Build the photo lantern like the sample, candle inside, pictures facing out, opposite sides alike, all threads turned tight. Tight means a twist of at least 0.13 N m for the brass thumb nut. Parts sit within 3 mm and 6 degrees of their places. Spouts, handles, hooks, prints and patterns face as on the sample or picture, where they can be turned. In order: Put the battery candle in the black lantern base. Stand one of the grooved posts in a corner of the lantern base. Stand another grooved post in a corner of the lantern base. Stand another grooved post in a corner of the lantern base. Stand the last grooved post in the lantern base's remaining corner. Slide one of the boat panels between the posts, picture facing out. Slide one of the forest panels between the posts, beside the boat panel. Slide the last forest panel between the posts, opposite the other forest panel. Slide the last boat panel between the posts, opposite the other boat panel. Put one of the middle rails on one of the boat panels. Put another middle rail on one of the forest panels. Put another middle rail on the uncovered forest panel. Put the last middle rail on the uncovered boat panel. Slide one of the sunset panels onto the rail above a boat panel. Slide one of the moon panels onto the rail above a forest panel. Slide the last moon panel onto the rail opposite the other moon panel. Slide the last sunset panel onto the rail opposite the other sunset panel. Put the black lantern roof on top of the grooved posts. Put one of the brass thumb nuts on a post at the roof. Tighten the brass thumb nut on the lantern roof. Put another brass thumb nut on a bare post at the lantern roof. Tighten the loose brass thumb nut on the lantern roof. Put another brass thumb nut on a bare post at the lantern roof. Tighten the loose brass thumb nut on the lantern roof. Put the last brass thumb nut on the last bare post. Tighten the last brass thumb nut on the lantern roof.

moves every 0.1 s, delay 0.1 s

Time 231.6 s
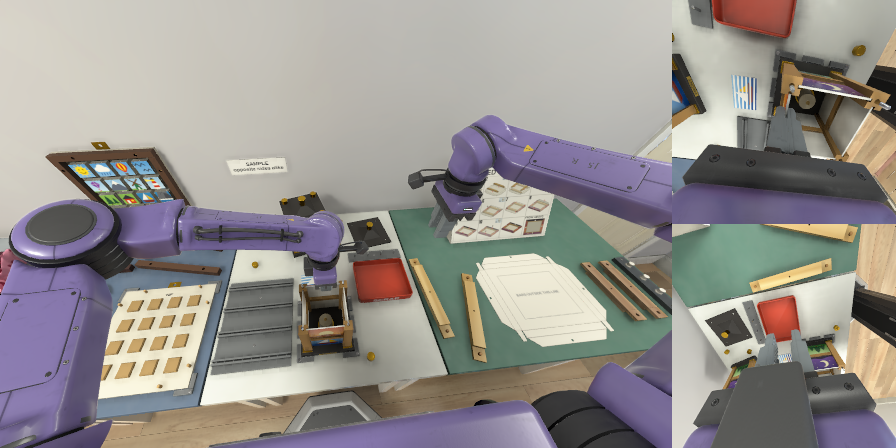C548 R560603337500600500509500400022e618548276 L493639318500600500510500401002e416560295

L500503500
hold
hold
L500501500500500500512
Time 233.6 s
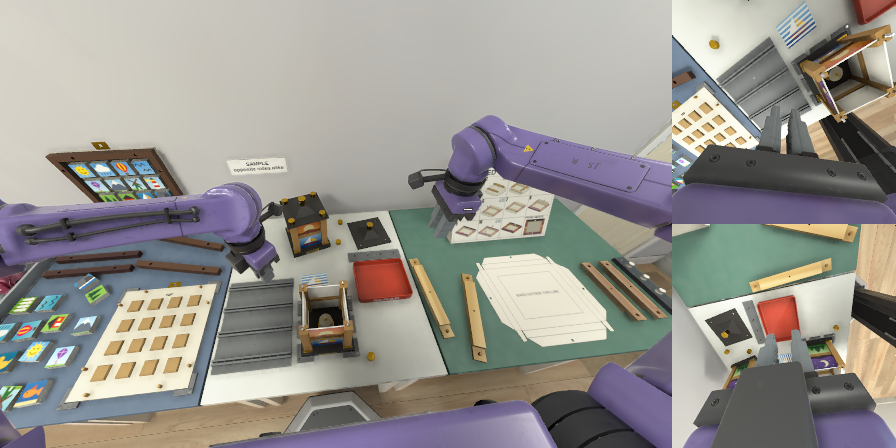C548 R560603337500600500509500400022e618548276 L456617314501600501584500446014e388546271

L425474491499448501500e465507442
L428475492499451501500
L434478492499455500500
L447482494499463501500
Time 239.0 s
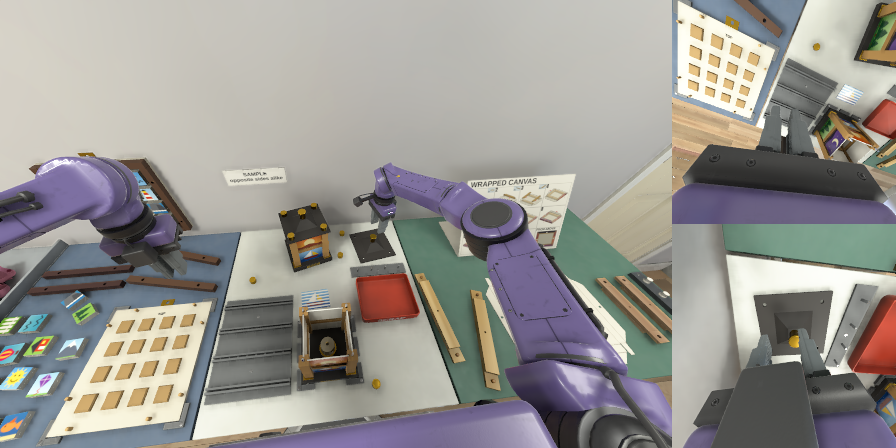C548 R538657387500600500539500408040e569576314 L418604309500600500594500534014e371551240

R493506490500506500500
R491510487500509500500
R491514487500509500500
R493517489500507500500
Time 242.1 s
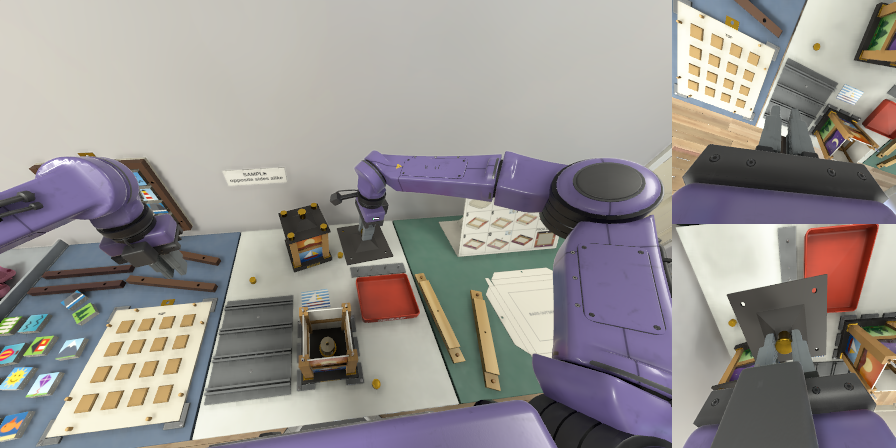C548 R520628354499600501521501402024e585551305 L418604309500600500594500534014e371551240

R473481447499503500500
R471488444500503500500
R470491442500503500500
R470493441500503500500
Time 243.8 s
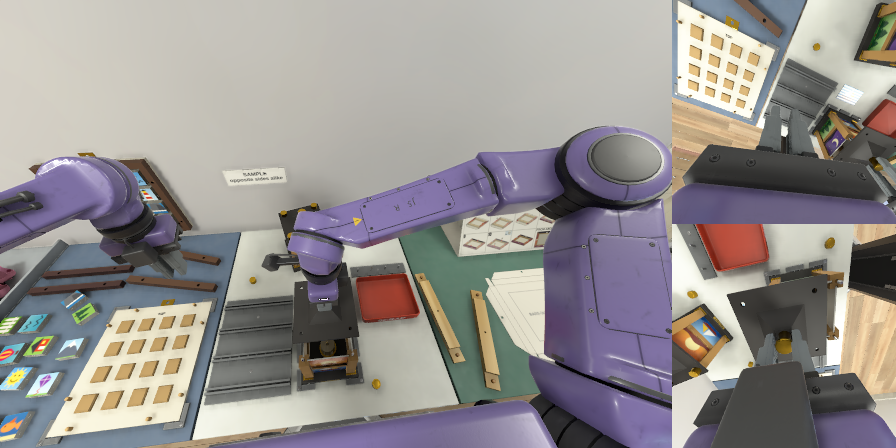C548 R493620301500600500510500401024e574541304 L418604309500600500594500534014e371551240

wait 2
R501500496
R501500491
R502501482
R502501476
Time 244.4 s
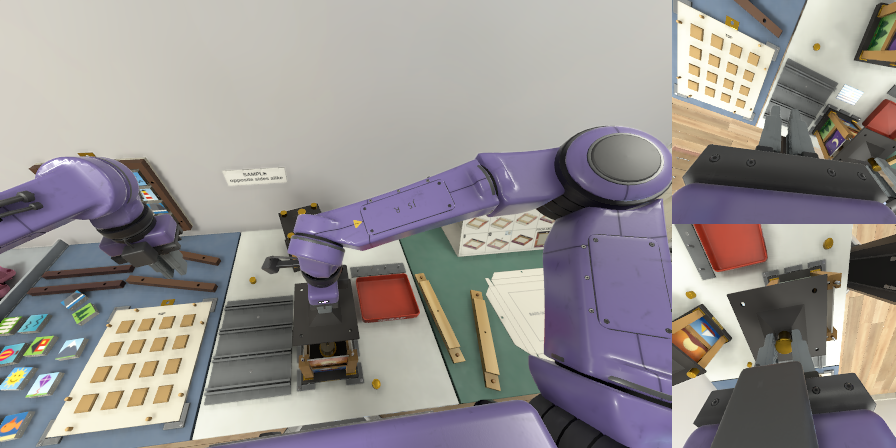C548 R494620299500600500510500401024e574541304 L418604309500600500594500534014e371551239

R503503474
R502503477
R502504485
R501503492
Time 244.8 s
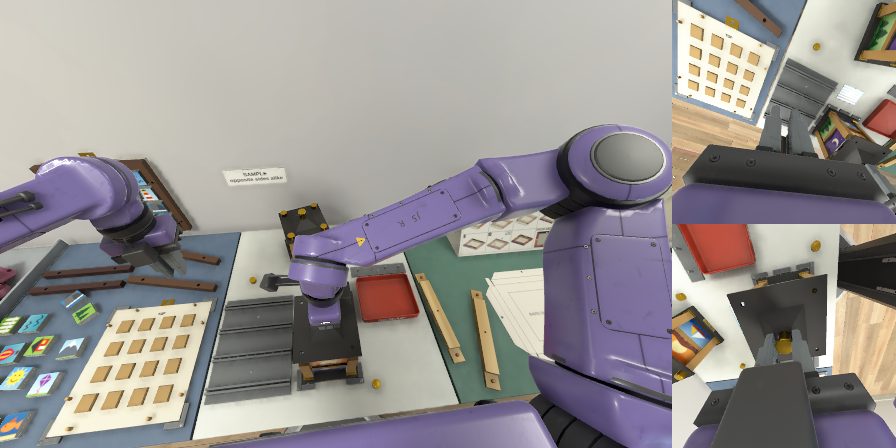C548 R494621291500600501510501401024e574540304 L418604309500600500594500534014e371551240

hold
hold
R500500500
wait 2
R500500500
R501501500
R501503500
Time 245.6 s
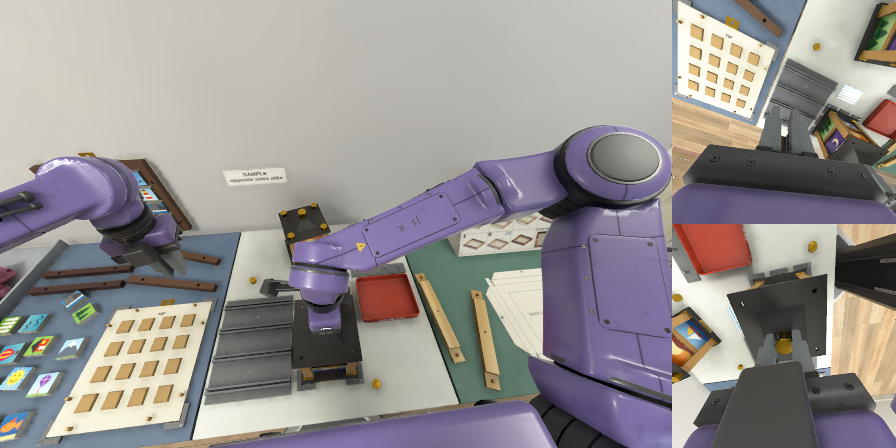C548 R494622290500600500510500401024e573540304 L418604309500600500594500534014e371551240

R501505500
R500506500
R500506500
R500506500
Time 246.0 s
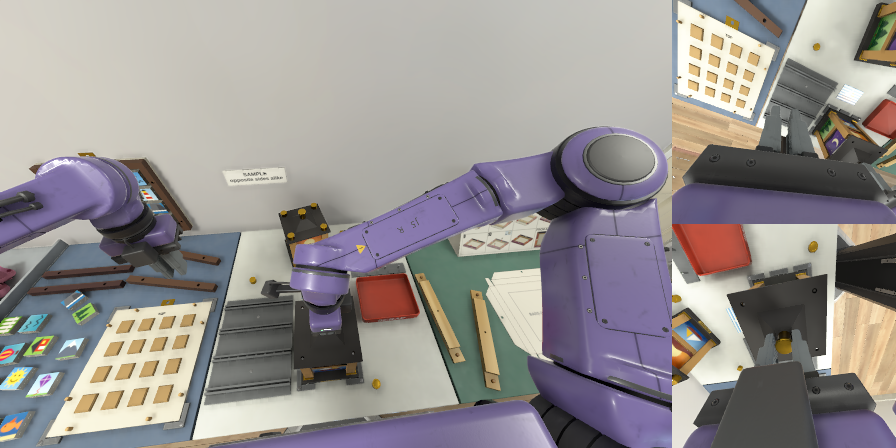C548 R495624290500600500510500401024e573541304 L418604309500600500594500534014e371551240

R500507500
R500507499
R500507499
R500505499
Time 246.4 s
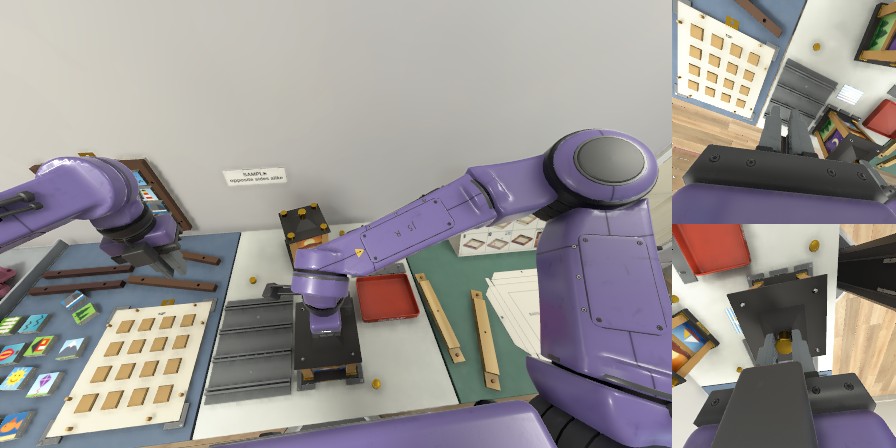C548 R495626290500600500510500401024e572542305 L418604309500600500594500534014e371551240

R500503500
R500499500
hold
hold
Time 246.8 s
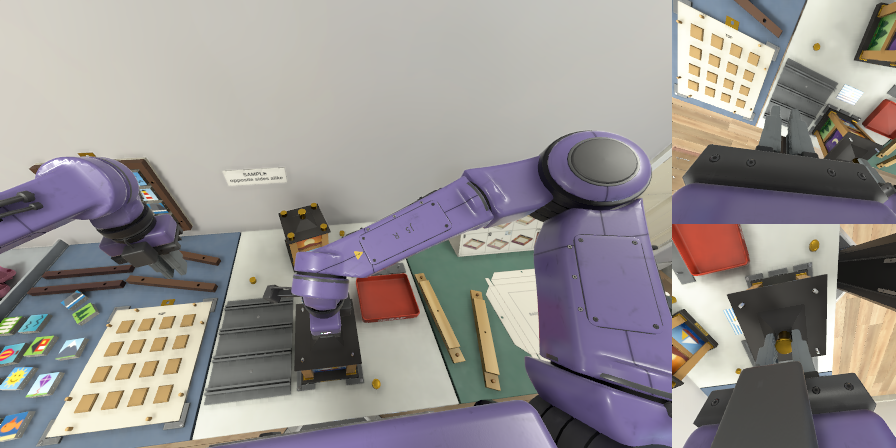C548 R495627290500600500510500401024e572543305 L418604309500600500594500534014e371551240

hold
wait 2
R500500500500500500514 L502506503500497500500
L504513506500493500520
R500496500 L508528513500485500500
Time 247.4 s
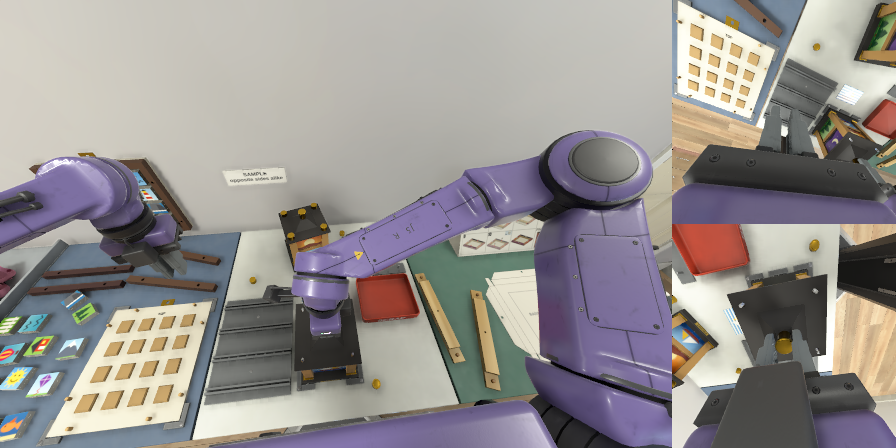C548 R495627290500600500510500401037e572542305 L418604310500600500594500534014e371551240

R501491501 L513541520500477500500
R505482502 L517555527500469500500
R511475504 L520564531500465500500
R524472508 L521569533500462500500e523500552
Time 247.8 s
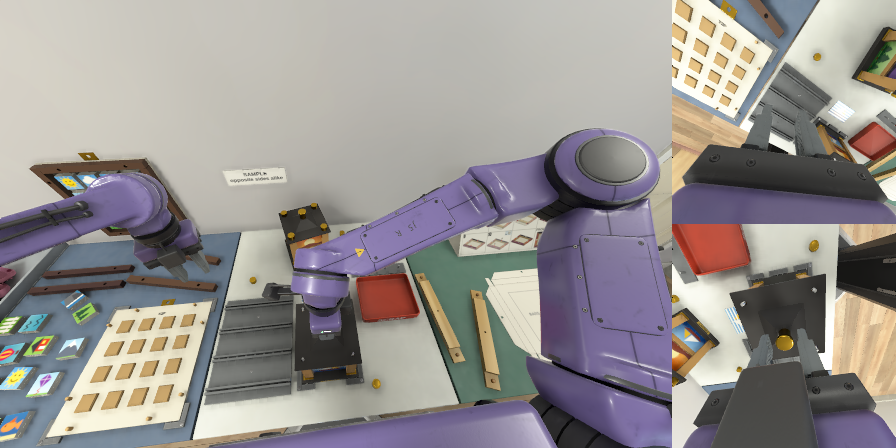C548 R495624290500600500510501401038e573541305 L421616315500600499584500555034e374549248

R537473512 L522571534501461500500e527506555
R552478516 L522571534501461500500e530512556
R562482519 L523570534501461500500e534516555
R568486521 L521565531501464500500e534520549
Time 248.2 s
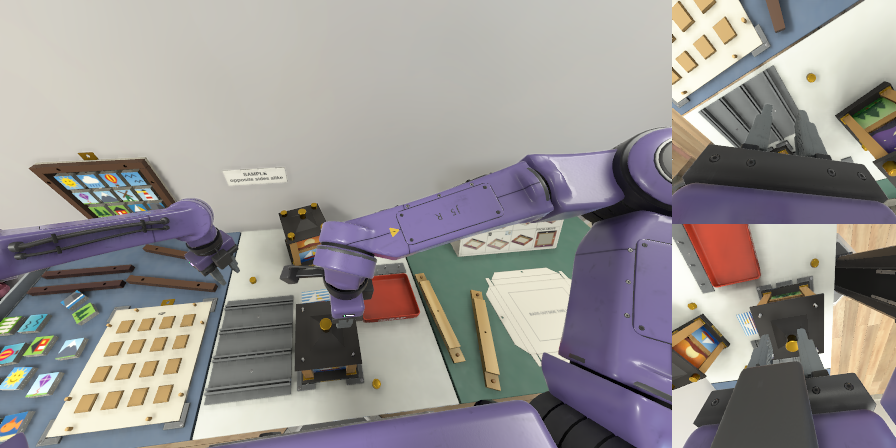C548 R505615294499600501510501401038e587539298 L428640327500600499551501586034e383549266

R569487522 L519557527501468500500e532522541
R569487522 L514543520502476500500e524518528
R569486521 L509529514502483500500e517514519
R569486521 L504515508
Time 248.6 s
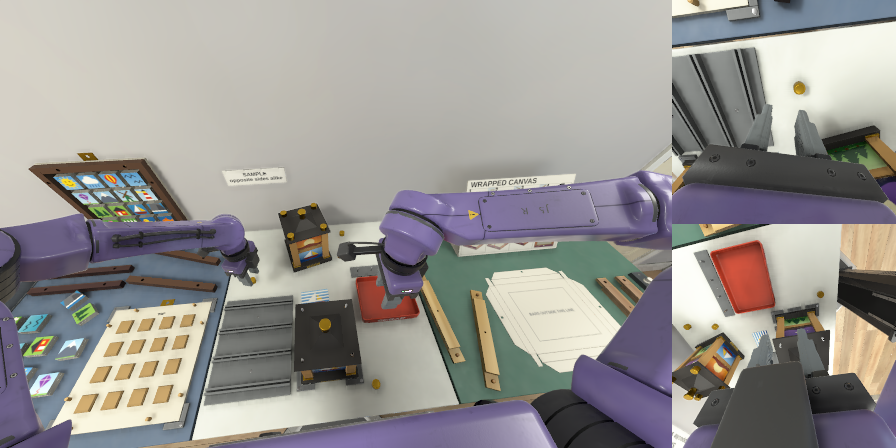C548 R528610301499600500510500401038e610544284 L434660336500600499515501599034e394556281

R568487521
R563488520
R556490518
R542493513 L500500500
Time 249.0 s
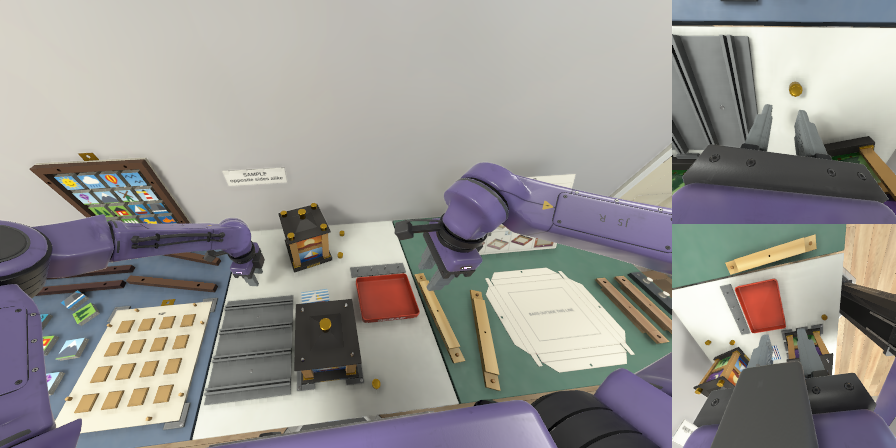C548 R551606309498600500510501401038e625556268 L436664338500600500507500600034e396558284

R528495509
R515498505
hold
hold
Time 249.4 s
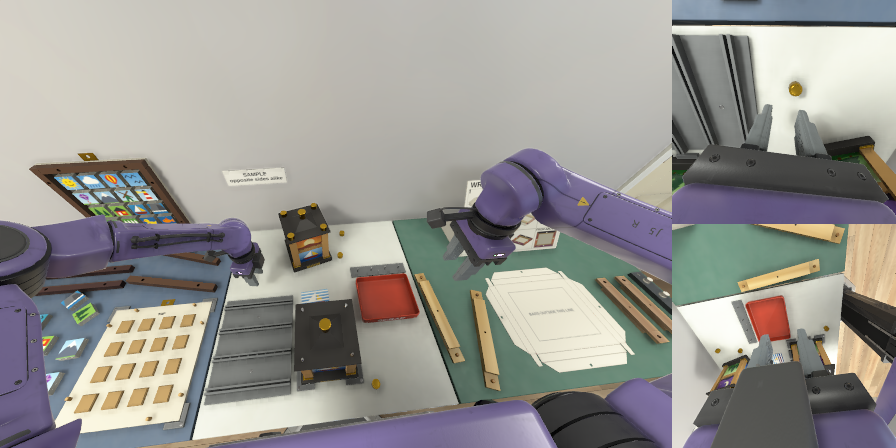C548 R563604312499600500511500401038e629564262 L436664338500600500507500600034e396558284

hold
L497502501
L494505503
L488511506
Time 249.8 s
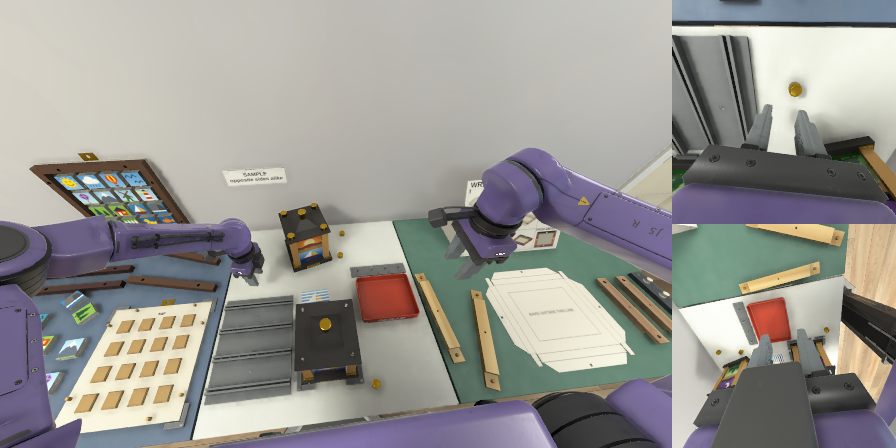C548 R563604312499600500510500401038e629564262 L435664339500600500508500600034e396558284

L485516509
L484520509
L486520508
L491518505
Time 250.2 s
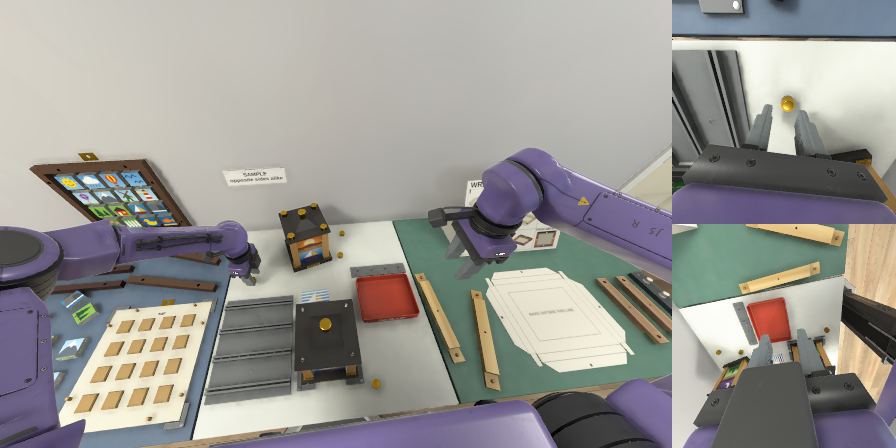C548 R563604312500600500510500401038e629563262 L431670341500600500507500600034e396562285

L496515502
L499511501500500500500
L500508500
hold
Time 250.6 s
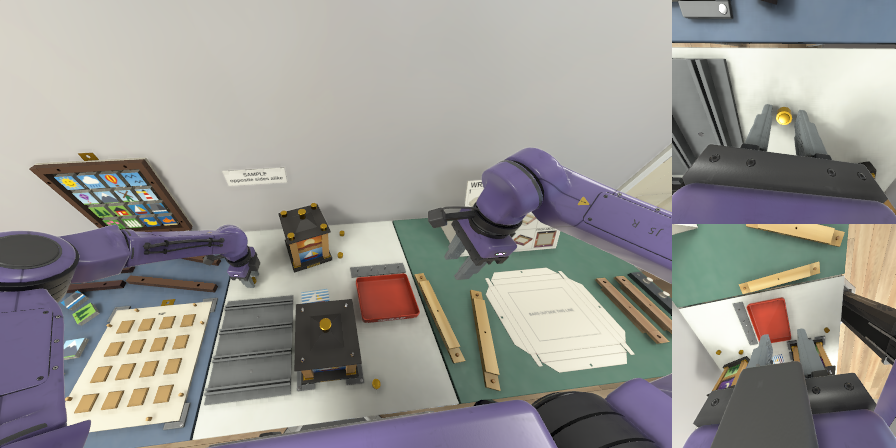C548 R563604312500600500510500401038e629563262 L429675342500600500508500600034e397566286

hold
hold
L500500499500500500482
hold
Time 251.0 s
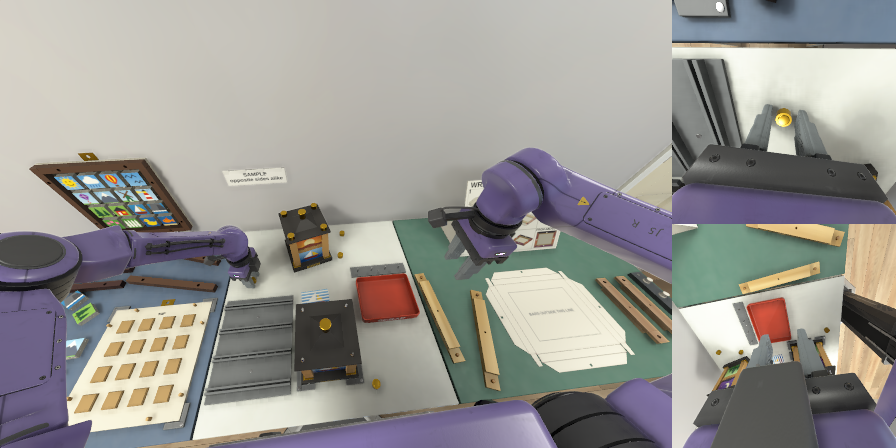C548 R563604312500600500510500401038e629563262 L429675342500600500507500600028e397566286

L500500500
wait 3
L501495499500499500500
L503490498500496500500
L509481495500489500500
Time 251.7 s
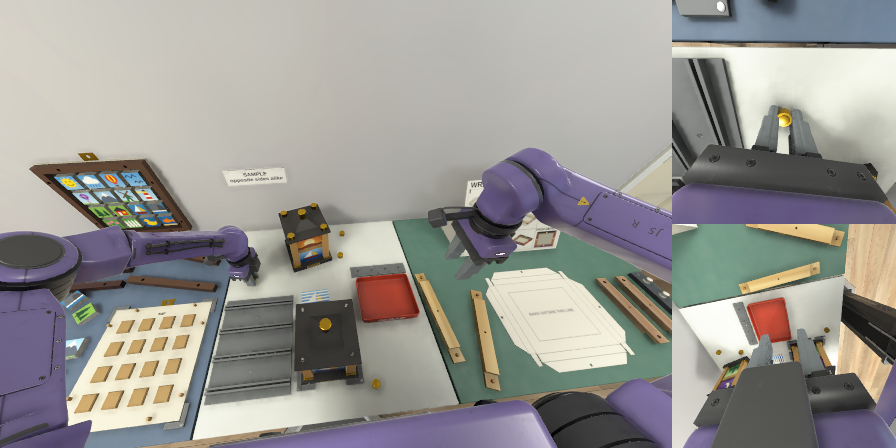C548 R563604312500600500510500401038e629563262 L429675342500600500507500600019e397566286

R500499499 L517474491500480500500e503478497
L529468485500467500500e510468498
L538466481499456500500e518461499
L546465477499447500500e528456501
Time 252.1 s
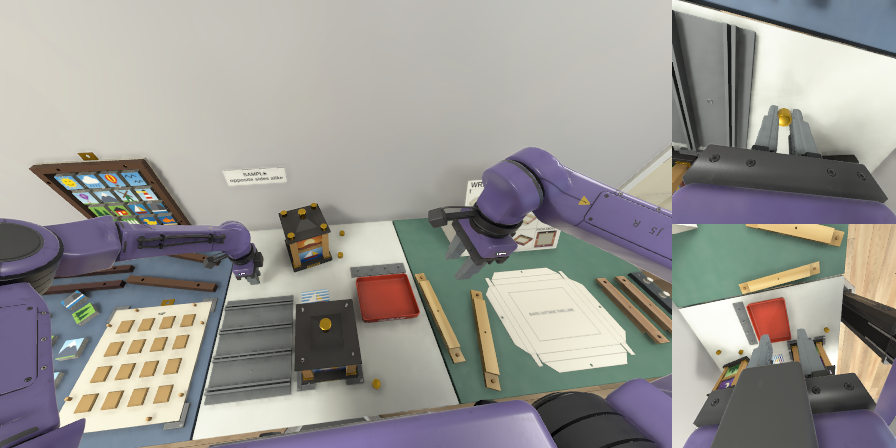C548 R563604312500600500510500401038e629563262 L436666339501600501480500598019e398559285

L549466475499443500500e535455500
L550466474499442500500
L550466474499441500500
L550466474499441500500
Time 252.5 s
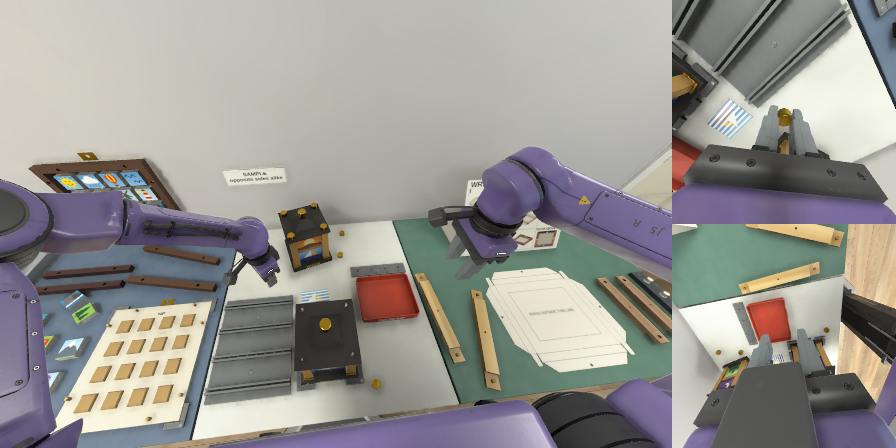C548 R563603312500600500510500401038e629563262 L452654331500600500424500565019e409543285

L550466474500441500500e551458486
L551467475500441499500e551461482
L551467475500441499500e551465477
L551467475499441499500e553468473
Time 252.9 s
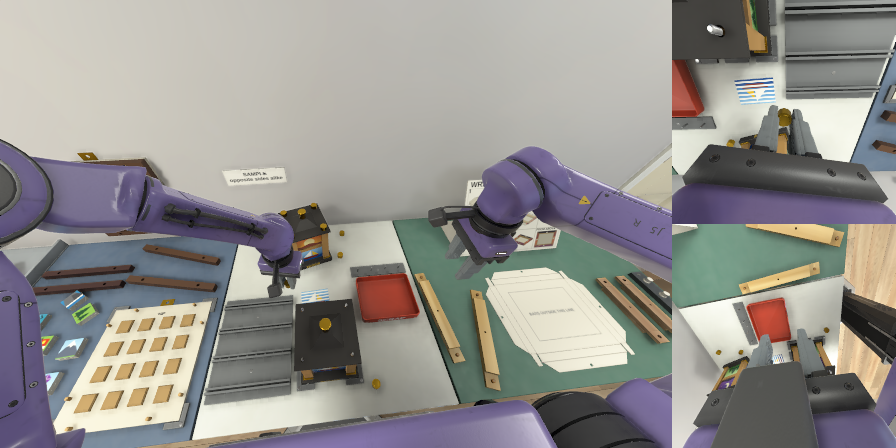C548 R563604312500600500510500401038e629563262 L469643322500600501400500502019e426528281

L550468474499441500500e552472469
R500500500 L551470474499442500500
L550473474500442500500e544482468
L548476475500444499500e531489475
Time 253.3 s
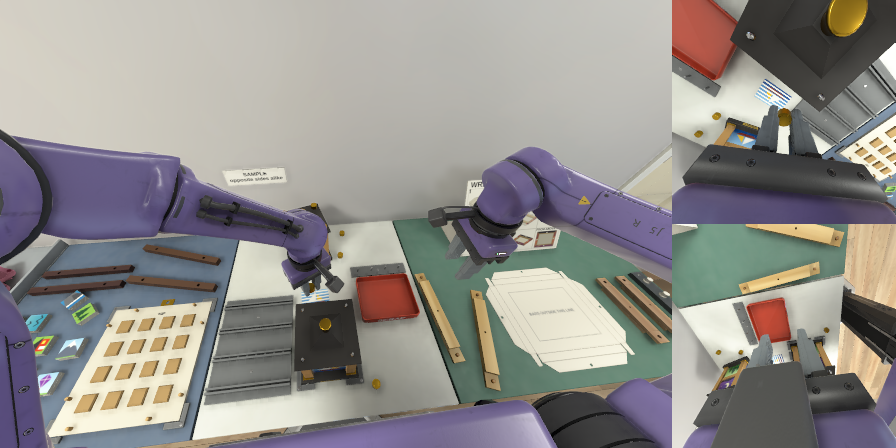C548 R563604312500600500510500401038e629563262 L486632313499600500422500437019e445518271

L545480477500447499500e518494485
L537487482500456499500e510499495
L528494487499467499500e509501498
L517500492500480499500e508502500
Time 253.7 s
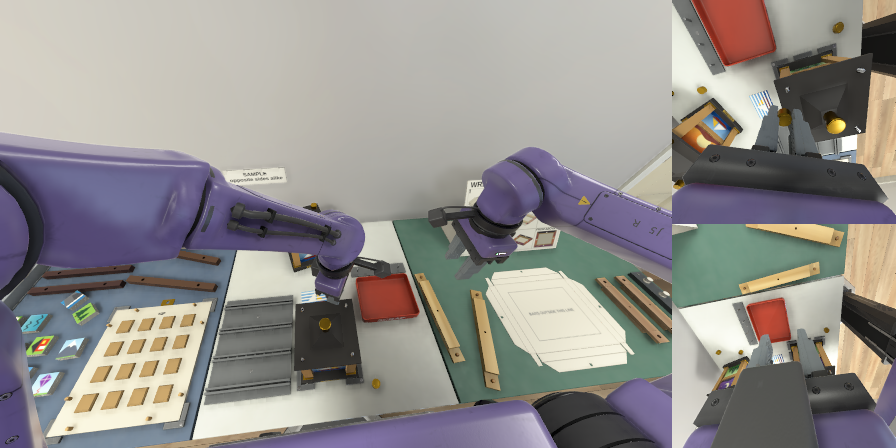C548 R563604312500600500510500401038e629563262 L501626306500600500470500404019e453515264

L509502496500490500500
hold
hold
hold
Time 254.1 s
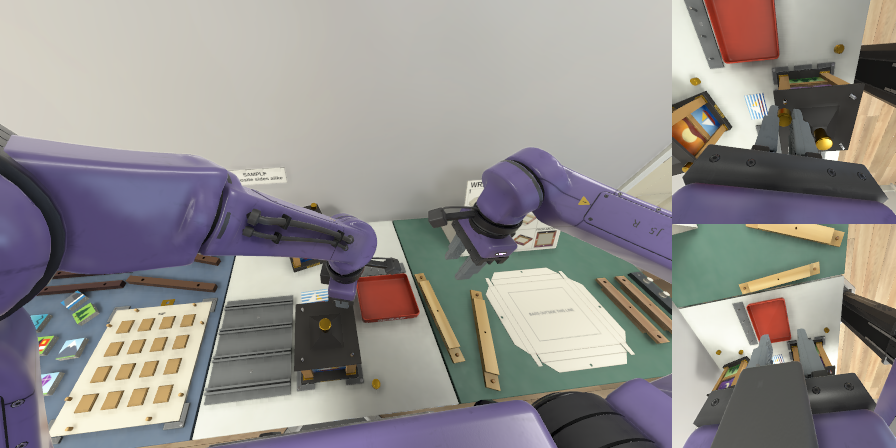C548 R563604312500600500510500401038e629563262 L504626304500600500483500401019e456516264

L499500500
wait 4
Le491503507
Le486504512
L500502500
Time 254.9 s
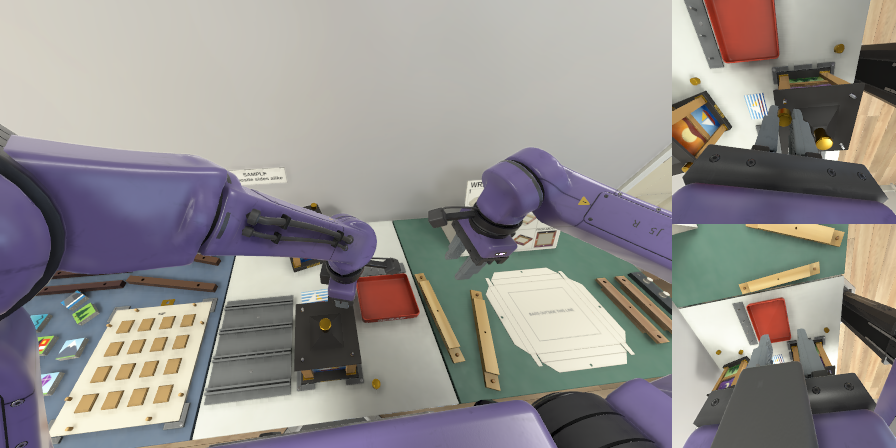C548 R563604312500600500510500401038e629563262 L504626304500600500483500401019e455516264

L501504500
L502506499
L504506499
L504506499
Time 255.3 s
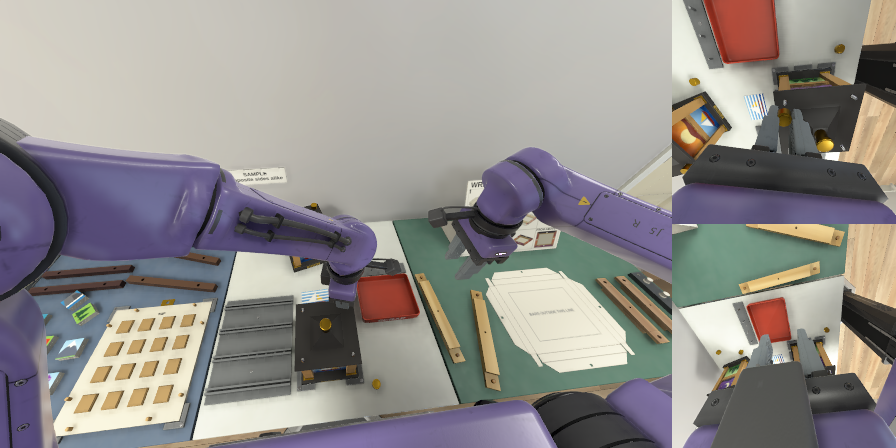C548 R563604312500600500510500401038e629563262 L504627304500600500483500401019e453517267

L503506500
L502506500
L502507500
L501507499
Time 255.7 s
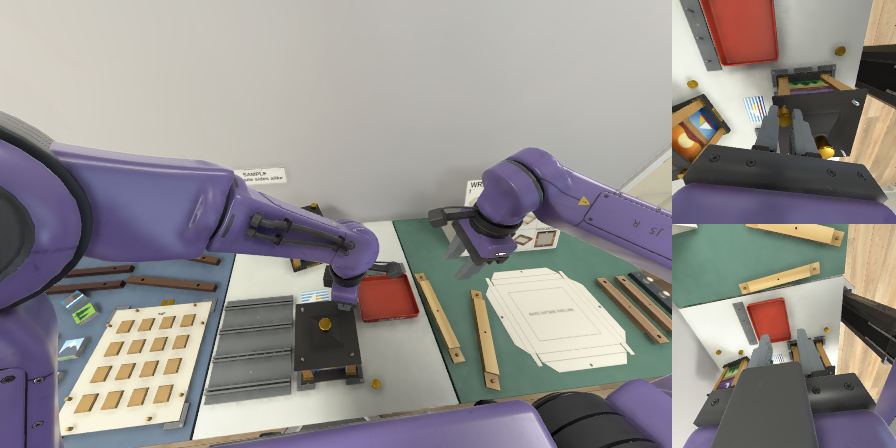C548 R563604312500600500510500401038e629563262 L505629304500600500483500401019e455518268

L501507499
L500507499
L500507500
L500507500e500504506
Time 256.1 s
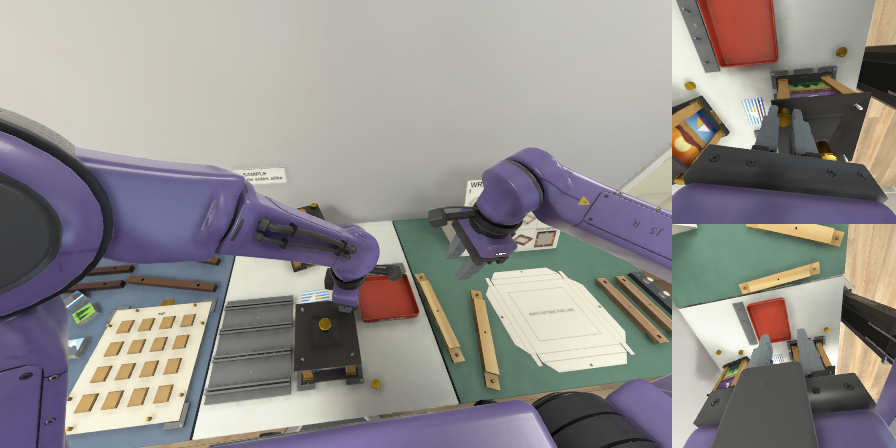C548 R563604312500600500510500401038e629563262 L506632304500600500483500401019e456519269

L500505500e499503505
Le498502503
hold
hold
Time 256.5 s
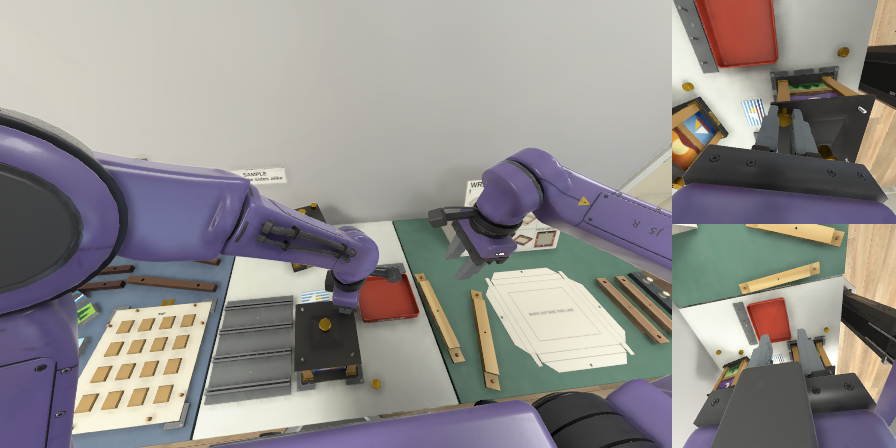C548 R563604312500600500510500401038e629563262 L506634304500600500483500401019e456520270

hold
L499501500500513500500
L499501500500528500500
L499501500500546500500
